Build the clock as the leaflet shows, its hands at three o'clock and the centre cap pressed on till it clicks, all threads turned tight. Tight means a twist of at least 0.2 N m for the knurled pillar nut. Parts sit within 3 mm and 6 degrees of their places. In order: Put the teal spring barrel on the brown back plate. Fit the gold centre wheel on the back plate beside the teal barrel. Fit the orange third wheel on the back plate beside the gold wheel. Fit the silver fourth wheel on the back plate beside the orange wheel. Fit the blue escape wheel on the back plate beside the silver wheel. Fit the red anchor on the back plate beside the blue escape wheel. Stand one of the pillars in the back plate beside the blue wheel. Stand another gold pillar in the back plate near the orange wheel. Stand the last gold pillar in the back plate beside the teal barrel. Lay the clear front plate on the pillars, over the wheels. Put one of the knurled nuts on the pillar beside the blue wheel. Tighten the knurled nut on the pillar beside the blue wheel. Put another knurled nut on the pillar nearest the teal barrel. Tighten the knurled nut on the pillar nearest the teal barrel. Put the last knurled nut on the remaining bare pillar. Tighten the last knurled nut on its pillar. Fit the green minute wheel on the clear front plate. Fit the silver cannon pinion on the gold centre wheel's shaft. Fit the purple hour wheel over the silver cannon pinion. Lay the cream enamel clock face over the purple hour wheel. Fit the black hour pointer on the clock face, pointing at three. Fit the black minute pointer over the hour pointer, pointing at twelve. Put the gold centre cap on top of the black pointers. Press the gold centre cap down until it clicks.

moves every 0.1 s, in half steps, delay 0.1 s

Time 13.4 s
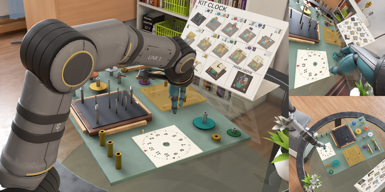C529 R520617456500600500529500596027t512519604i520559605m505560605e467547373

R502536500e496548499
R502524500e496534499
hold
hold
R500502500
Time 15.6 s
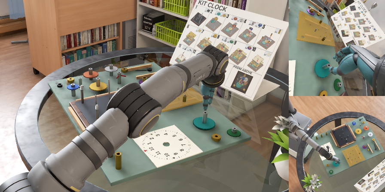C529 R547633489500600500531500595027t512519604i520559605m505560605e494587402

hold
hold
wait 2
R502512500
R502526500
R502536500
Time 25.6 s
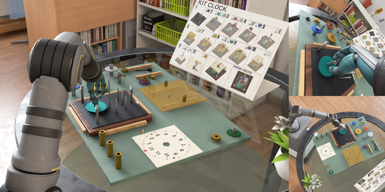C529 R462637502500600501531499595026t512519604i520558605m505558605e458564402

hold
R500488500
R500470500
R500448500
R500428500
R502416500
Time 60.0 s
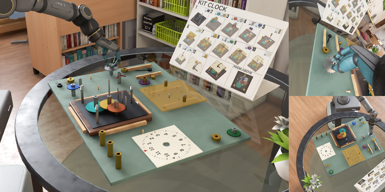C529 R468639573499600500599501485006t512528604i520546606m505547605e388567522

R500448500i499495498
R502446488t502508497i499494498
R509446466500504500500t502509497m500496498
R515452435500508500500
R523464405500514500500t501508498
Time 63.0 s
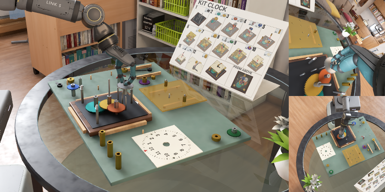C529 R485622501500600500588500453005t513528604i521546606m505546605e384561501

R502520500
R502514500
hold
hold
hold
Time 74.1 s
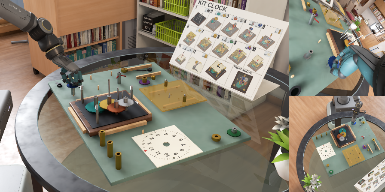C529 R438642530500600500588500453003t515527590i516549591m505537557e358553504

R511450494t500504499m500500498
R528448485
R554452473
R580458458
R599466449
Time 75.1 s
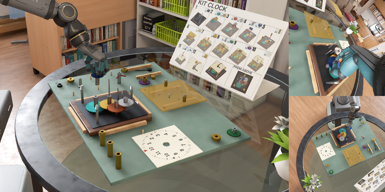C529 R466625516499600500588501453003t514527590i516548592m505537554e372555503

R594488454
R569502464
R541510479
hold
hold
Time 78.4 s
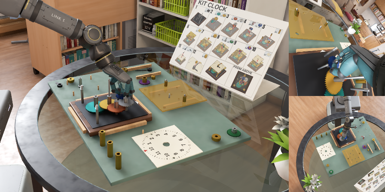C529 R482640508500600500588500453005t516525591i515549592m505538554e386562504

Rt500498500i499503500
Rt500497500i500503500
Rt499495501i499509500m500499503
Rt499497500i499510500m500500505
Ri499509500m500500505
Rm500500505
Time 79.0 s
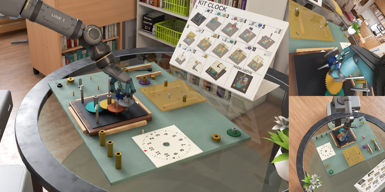C529 R482640508500600500588500453013t515521591i514557591m505537557e386562504

R500488500
R500464500i500498500
R499444506500496500500i500497500
R499436516498492500500i500497500
R495450543500482500500i500498500
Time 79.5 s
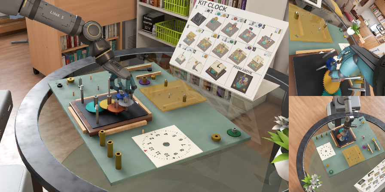C529 R482634508500600500589500454015t515520590i514559591m505537562e384561504

R493472578500470500500
R489494607500458500500m500500501
R490504621500452500500e503502508
R488510626500452500500e510506509
R488512626500452500500
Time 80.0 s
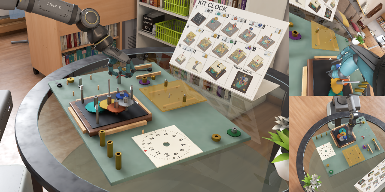C529 R480630527500600499597500477014t515521590i514558591m505537562e383560505

R488512626500452500500
R488512624500452500500
R489516607502458500500
R493522578502468500500
R495522545502480500500
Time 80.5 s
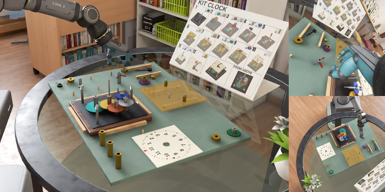C529 R477633552500600499599500510014t515521590i514558591m505537563e387563509

R497514521
hold
hold
hold
hold
hold
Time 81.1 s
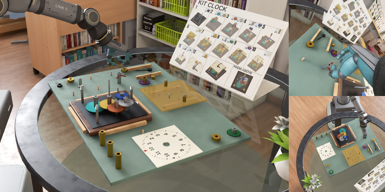C529 R477635556501600500599499516014t515521590i514558591m505537563e388564509

hold
R502514498500498500500
R502530498500494502500
R502540498
R500540498500494502500
R500536498
R500530498
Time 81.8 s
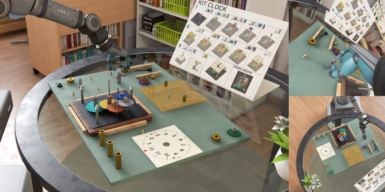C529 R477641556500600500598500519014t515521590i514558591m505537563e390565509

R500518500
hold
hold
hold
hold
hold
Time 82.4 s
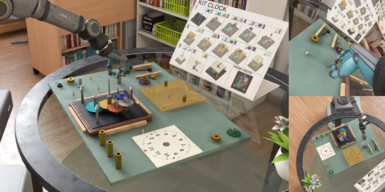C529 R477645556500600500598500520014t515521590i514558591m505537563e391566510

hold
Rt500505500i501495500
hold
Ri501495500
Ri500495500
Ri500495500
Rt500502500i500495500
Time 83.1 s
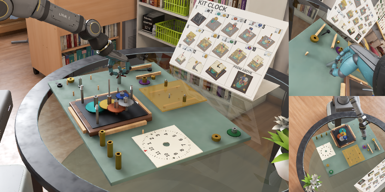C529 R477644556500600500598500520006t515526591i515551592m505537563e391566510

Rt500503500i501495500
Rt500499499i500499499
Rt500502498i500498498m500500498
Ri500497498m500500497
R500496498t501504499
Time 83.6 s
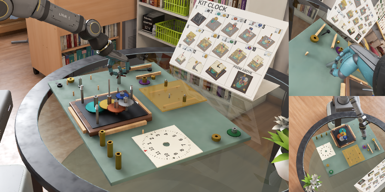C529 R477645556500600500598500520004t514526590i515548591m505537561e391566510

R500490498m500500497
R500480498t501504499i501496499m500500497
R502474500
R502464500m500500497
R500456500
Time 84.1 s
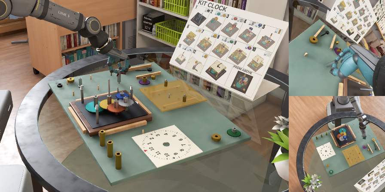C529 R477641556500600500598500520004t515526590i516548592m505537557e390565509

R500448488
R500446465m500500498
R501448435
R503454406
R503460386
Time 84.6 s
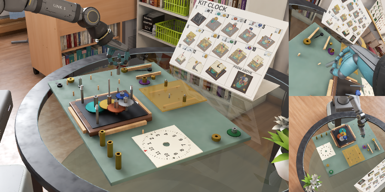C529 R477631549500600500598500520004t515526590i516548592m506537554e387562506

R503464374
R503466372
R504468376
R504478392
R503494420
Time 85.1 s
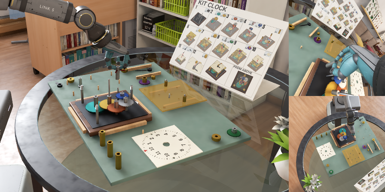C529 R478624524500600500598500520004t515526590i516548592m506537554e380558497

R502506451
R500508476
hold
hold
hold
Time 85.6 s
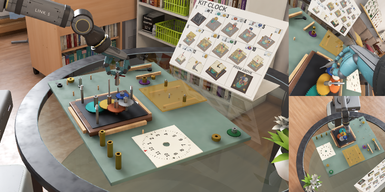C529 R478625516500600500598500520004t515526590i516548592m506537554e379558494

hold
hold
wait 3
R504508499
R506516501
R506522501
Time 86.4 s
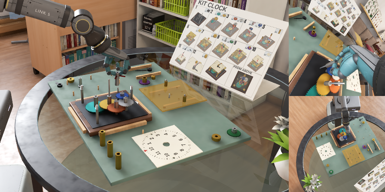C529 R478625516500600500598500520004t515526590i516548592m506537554e379558494

R504526499
R500530498
R498536498
R498546500
R500552500
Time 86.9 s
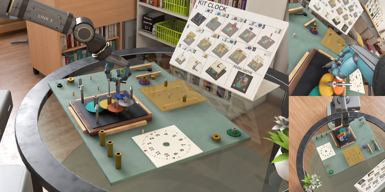C529 R479633516500600500598500520004t515526590i516548592m506537554e381559493

R500548500
R500538500
hold
R500510500
hold
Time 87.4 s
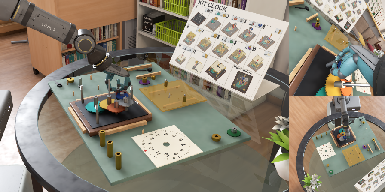C529 R479640516500600500598500520004t515526590i516548592m506537554e384561493

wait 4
Rt500502499i500498499
Rt500500499i500499500
Rt500499500i500501500
Rt500498500i500502500
Rt500497500i500503500
Rt500497500i500503500
Rt500494500i499510500m500499503
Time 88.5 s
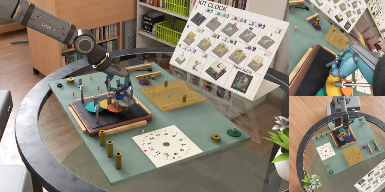C529 R479640516500600500598500520007t515524590i516549591m506537554e384561493

Rt499497500i498511500m500500505
Rt500499500i498510500m500499506
Ri499503500m500500505
R500488500t500501500i500498500e495498495
R500468500m500500502e489494494
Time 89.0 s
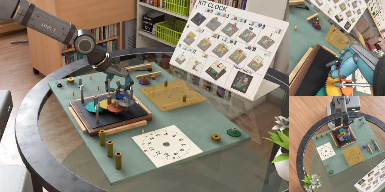C529 R479640516500600500598500520016t514520590i514561591m506536560e384561493

R500450498
R500444498
R500454500
R502470500
hold
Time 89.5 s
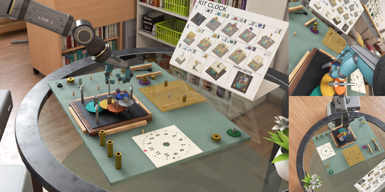C529 R479631516500600500598500520014t514521590i514558591m506536562e381559493

hold
hold
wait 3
R498518498
R496534499
R496544499
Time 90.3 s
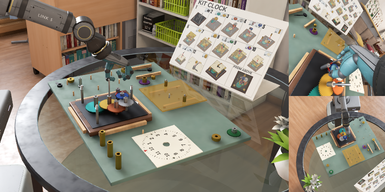C529 R479631516500600500598500520014t514521590i514558591m506536562e381559493

R498540500
R500534500
R500530500
R500522500
hold
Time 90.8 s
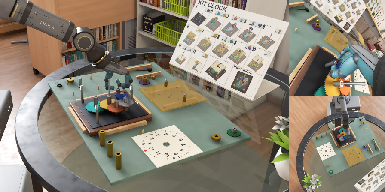C529 R478639516499600500598501520014t514521590i514558591m506536562e383560493

hold
hold
Rt500501500i500497500
Rt500504500i500495500
hold
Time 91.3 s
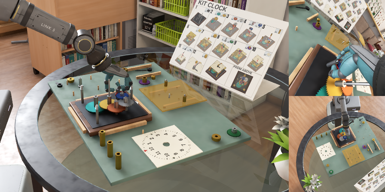C529 R478640516500600500598500520013t514521590i514557592m506536562e384561493

Rt500504500i500495500
Ri500495500
Rt500502500i501495500
Rt500502500i501495500
Rt500503500i500500499
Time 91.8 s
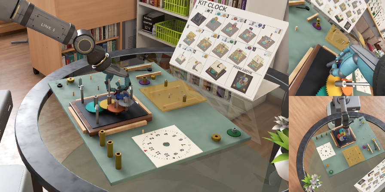C529 R478640516500600500598500520004t514526591i515550592m506536562e384561493

Rt500500499i500498498
Rt500500499i500497498m500500498
Rt500501499m500500497
hold
Ri501496499m500500497
Rt501502499
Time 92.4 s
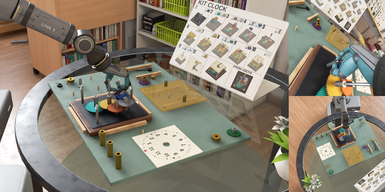C529 R478640516500600500598500520004t514526590i515549592m506536558e384561493

Rm500500497
Rt500503499
Ri500496498m500500498
Rm500501498
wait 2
R500498498500504500500
R500498498500506500500
R500498498500508500500
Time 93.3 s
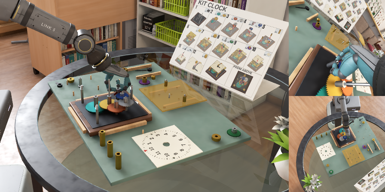C529 R478640516499600500598501519004t515526590i515549592m506537555e384560493

R499498496500510500500
R499500496500510500500
R499500496500508498500
R499500496500506500500
hold
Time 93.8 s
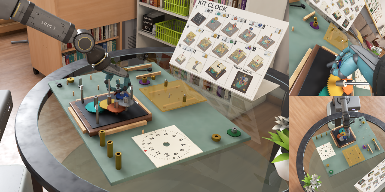C529 R478640516500600500599500514004t514526590i515549592m506537555e383560495

R499498496500502500500
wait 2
R499500496
Rt500501500i500498499
Rt500500501i500499500
Rt500499500i500501500
Rt500498500i500502500
Rt500497500i500503500
Rt500497500i500503500
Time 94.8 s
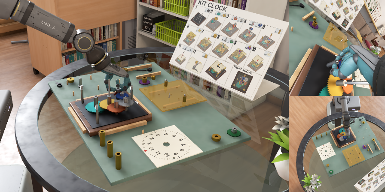C529 R478640516500600500599500512006t514525590i515551592m506537555e383560495

Rt500495500i499508499m500500503
Rt500497500i499508499m500500505
Ri499505499m500500505
Ri499501500m500500505
R500488500i500499500
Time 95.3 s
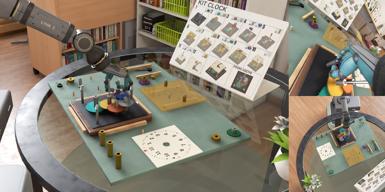C529 R478640515500600500599500512015t514521590i514559591m506537559e383560495

R500468500
R500450500i500499500
R500442500
R500452500
hold
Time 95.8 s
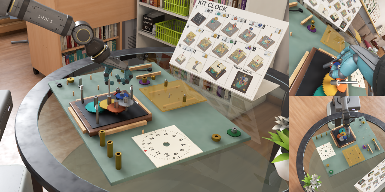C529 R478631515500600500599500512014t514521590i514558591m506537562e380558495

R500488500
hold
hold
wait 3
R504516499
R504534497500500502500
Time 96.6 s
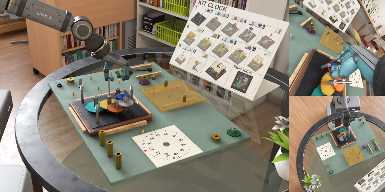C529 R478630516500600500599500512014t514521590i514558591m506537562e379558495

R504542497
R502540498
R502534500
R500530500
R500520500
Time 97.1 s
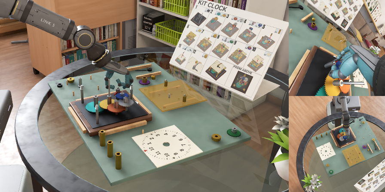C529 R479638515499600500599501512014t514521590i514558591m506537562e382560495

hold
hold
hold
Rt500503500i500498500
Rt501505500i501495500
hold
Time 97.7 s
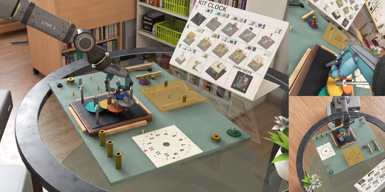C529 R479640515499600500599501512011t514523591i514556591m506537562e383560495

Ri500495500
Rt500502500i500495500
hold
Rt500497500i501495500
Ri501495500
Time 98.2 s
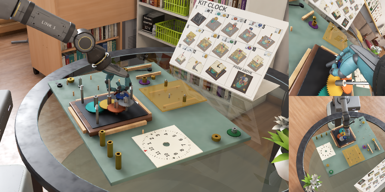C529 R478640515499600500599501512005t515526591i515550592m506537562e383560495

Rt500500499i500499500
Rt500504498i500499498m500500499
Ri500498498m500500497
Rt500504499
Rm500500497
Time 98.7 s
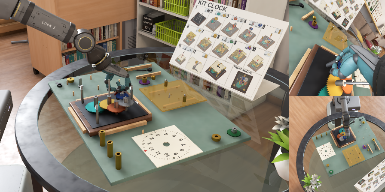C529 R479640515499600500599501512004t515526590i515548591m506537560e383560495

Ri500496499m500500497
Rt500503499
Rm500500497
Rt501504499i501496498
hold
hold
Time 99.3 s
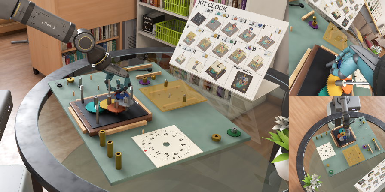C529 R479640515499600500599501512004t515526590i515548592m506537555e383560495

R500500500500496500500
R500500500500494500500
R502500500500492500500
R502500500500492500500
R502500498500490500500
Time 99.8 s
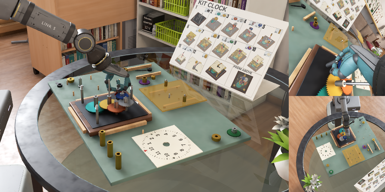C529 R479640515499600500599501516004t515526590i516548591m506537555e384560494

R500500498500490500500
R500500500500490500500
R500500500500492500500
R500500500500492500500
R500500500500492500500
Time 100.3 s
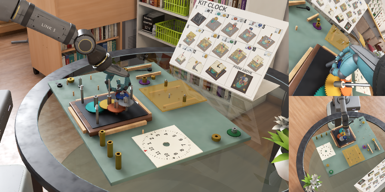C529 R479640515499600500598501522004t515526590i516548591m506537555e384561492

R500500500500492500500
R500500500502492500500
hold
hold
hold
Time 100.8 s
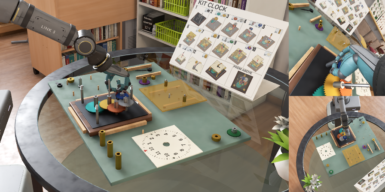C529 R479640516500600500596500527004t515526590i516548591m506537555e384561490

hold
Rt500502499i500498499
Rt500499500i500499500
Ri500501500
Rt500498500i500502500
Rt500498500i500503500
Rt500497500i500503500
Rt499495500i499508500m500500503
Rt499497500m500500505
Rt499499500
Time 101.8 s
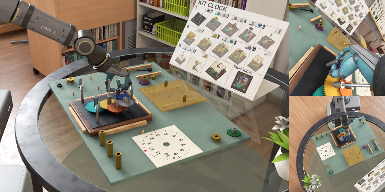C529 R479640515500600500596500527013t514520590i515556592m506537558e384561490

Rm500500504
R500488500
R500468500m499500502
R502450500
R502442500m500500501
